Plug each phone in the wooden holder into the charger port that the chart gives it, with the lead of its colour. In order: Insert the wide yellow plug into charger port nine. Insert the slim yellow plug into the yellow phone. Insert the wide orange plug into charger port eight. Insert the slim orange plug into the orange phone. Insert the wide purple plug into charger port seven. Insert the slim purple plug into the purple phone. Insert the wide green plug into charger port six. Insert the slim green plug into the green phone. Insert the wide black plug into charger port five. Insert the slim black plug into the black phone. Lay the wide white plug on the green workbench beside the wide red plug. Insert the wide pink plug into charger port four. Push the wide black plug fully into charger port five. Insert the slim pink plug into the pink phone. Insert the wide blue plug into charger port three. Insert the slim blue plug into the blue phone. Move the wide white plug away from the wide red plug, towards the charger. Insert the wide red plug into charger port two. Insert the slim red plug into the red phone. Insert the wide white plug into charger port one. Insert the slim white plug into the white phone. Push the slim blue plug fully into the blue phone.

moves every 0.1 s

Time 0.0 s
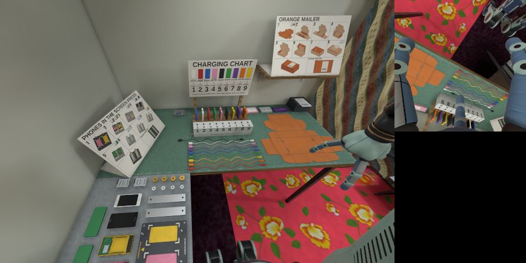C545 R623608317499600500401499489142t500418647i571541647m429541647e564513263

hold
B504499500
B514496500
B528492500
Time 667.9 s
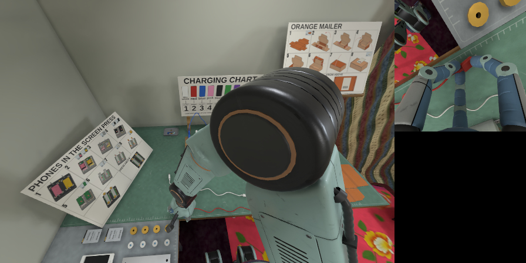C545 R486668297490599500446495584015t500491647i523514647m489506647e521526280

R501492501500500493500t500508496i492495496m509495495
R502494503500500486500t500511494i487492494m513492492
R502494506501500479500t500512493i484490492m514492491
R503494508502500474500t500511494i484490493
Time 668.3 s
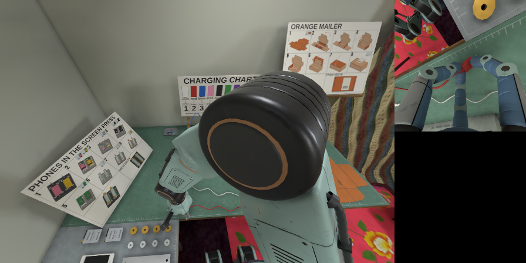C545 R487665299514599500446507584012t500494646i523514647m492506646e517526278

R504494508502500472500
R505496508502500472500
R506499508502500471500
R505502508502500472500
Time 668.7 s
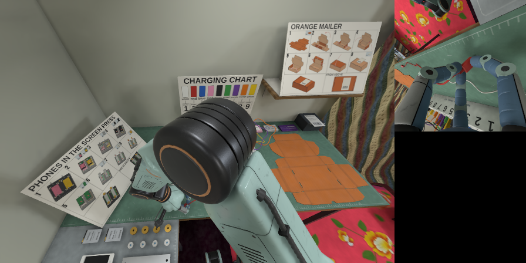C545 R491663303553585503453527584012t500494646i523514647m492506646e504536281

R504503506502500476500
R504502505501500481500
R503501502501500490500
hold
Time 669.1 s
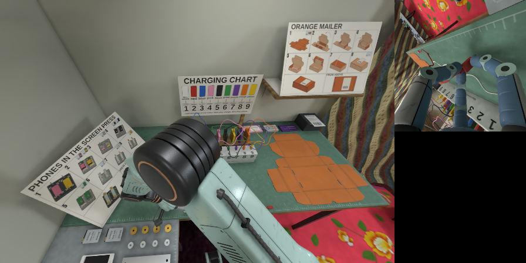C545 R493663305570571504460535585012t500494646i523514647m492506646e494547283

R501500500500500499500
hold
R500501500
hold
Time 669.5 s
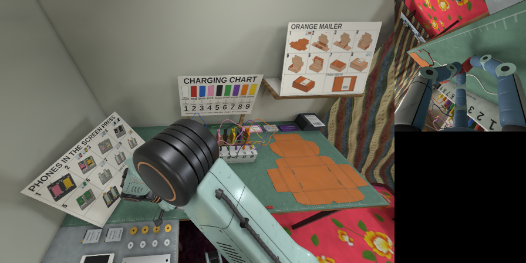C545 R493663305571571504460535585012t500494646i523514647m492506646e493547284

hold
R500503500
R500505500
R499506500
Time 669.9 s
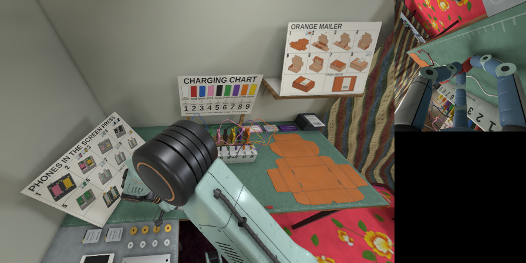C545 R493665305571571504460535585012t500495646i523514647m492506646e493548284

R498505500
R497504499
R496505500500500501500
R494505500500500504500
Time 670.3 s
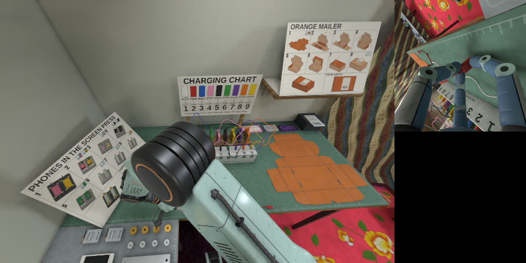C545 R492665305571571504460535585011t500493646i521513647m492504645e492549284

R493505500500500508500
R495505500499500515500
R500506501498500522500
R504502501498500525500i492495496m509495495
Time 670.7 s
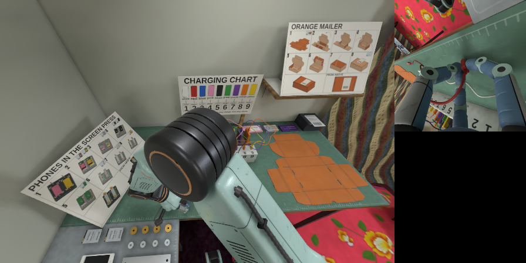C545 R491667305551586502453526584003t500495645i515509644m495503644e499541283

R504498500499500526500
R503499500499500526500
R502499501499500525500m510494494
R501499501499500516500t500510495
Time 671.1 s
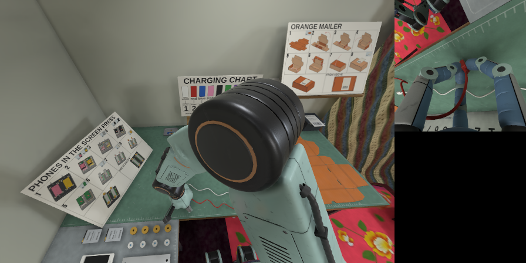C545 R491667305520598501447510584004t500495646i516509645m494504645e514530282

hold
hold
Ri492495496
hold
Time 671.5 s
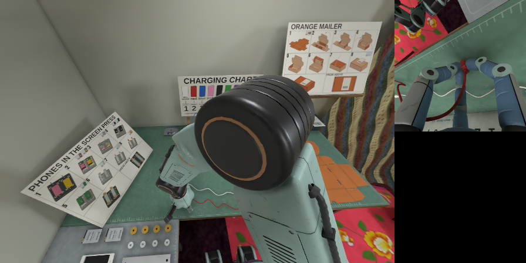C545 R491666305516599501446508584004t500495646i515509644m494504645e516529281

R500501500500500501500
R503500500497500508500
R506499501495500516500
R508499502495500519500
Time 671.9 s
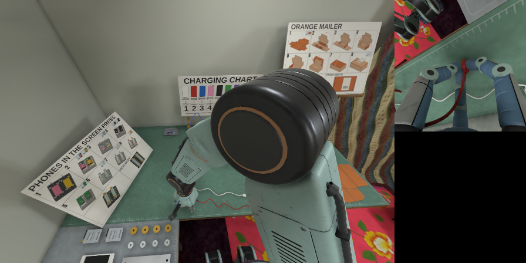C545 R491666305504600497446505584004t500495646i515509644m494504645e521527282

R508499502495500518500t500509496i494496497m509494495
R506500502497500513500t500507496i495497498m508495496
R503503502499500507500i496497498m507495496
R500504501i495497498m508495496
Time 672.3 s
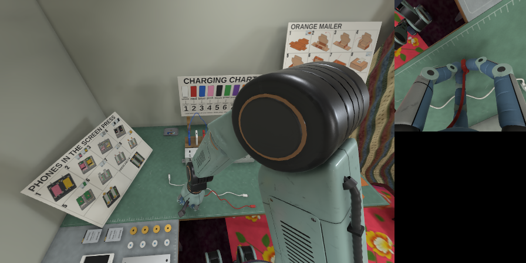C545 R493667305484598493446497584004t500495646i516509645m494504645e527526284

R499504500
R500504500t500508496m508494495
R500504500t500509495i493496497m510494494
Rt500510495i492495496m511493493
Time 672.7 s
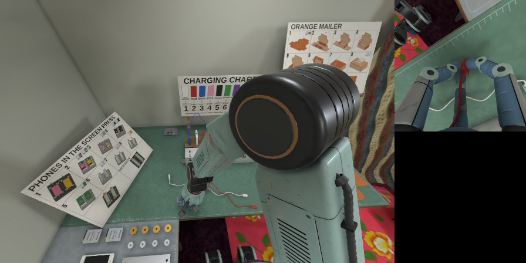C545 R493668305484598493446497584004t500495646i515509644m494504645e527526285

Rt500508496i495497498m508495496
R500501499t500509496i494497498m509494495
Rt500510495i493496497m510493494
Rt500511494i491495496m512492493
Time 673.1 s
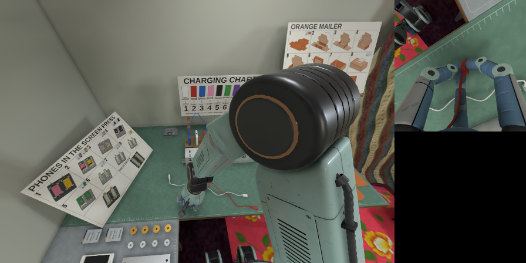C545 R493668305484598493446497584004t500495646i515509644m494505645e527526285

hold
hold
Rt500511494m512492492
hold
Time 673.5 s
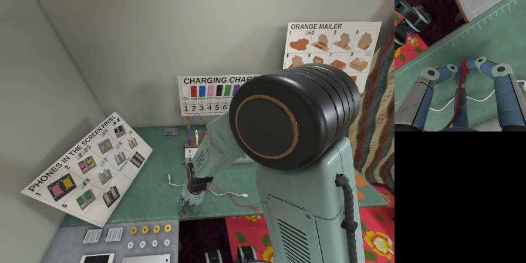C545 R493668305484598493446497584003t500495646i515509644m494504646e527526285

hold
hold
hold
hold
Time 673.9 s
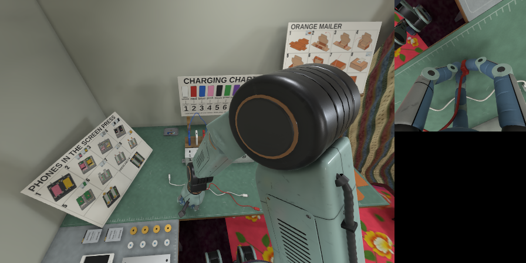C545 R493668305484598493446497584003t500495646i515509644m495504645e527526285

hold
hold
hold
hold
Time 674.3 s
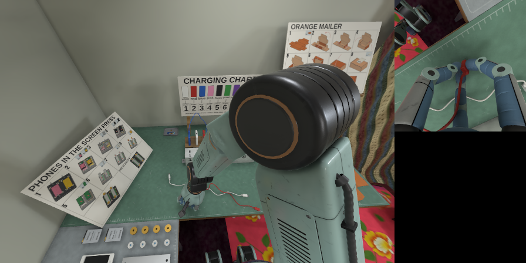C545 R493668305484598493446497584003t500495646i515509644m495504645e527526285

hold
R499499499t500514492i488493494m515490490
R499494499t500522486i478487486m524485480
R494485499500500499500t500523484i476486484m526484478
